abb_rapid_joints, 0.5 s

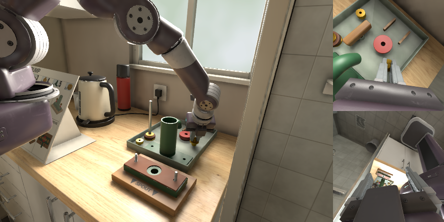R joints 4 9 -9 135 34 51 27, 343 -111 323, 3 43 -90, -80 -53 -28, 94. L joints 50 36 72 30 -46 42 -72, 286 626 50, -27 43 -86, 84 54 1, 13. Torso joints 859. Base. Camera 493 44 375, -47 81 -35, 85 52 6
T_ROB_R: MoveAbsJ [4.3,8.6,-9.1,134.6,33.8,51.4,26.6], vmax, fine, tool0;
T_ROB_R: g_MoveTo 94.0;
T_ROB_L: MoveAbsJ [50.1,36.0,71.5,29.9,-46.0,41.9,-72.4], vmax, fine, tool0;
T_ROB_L: g_MoveTo 12.8;
Set_torso [859.0];
Set_base [0.0,0.0,0.0];

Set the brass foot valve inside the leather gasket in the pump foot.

T_ROB_R: MoveAbsJ [4.3,8.6,-9.0,134.6,33.9,51.3,26.5], vmax, fine, tool0;
T_ROB_L: MoveAbsJ [41.9,10.3,82.3,42.3,-43.4,45.8,-71.4], vmax, fine, tool0;
T_ROB_L: g_MoveTo 0.1;
Set_base [0.0,0.1,0.0];
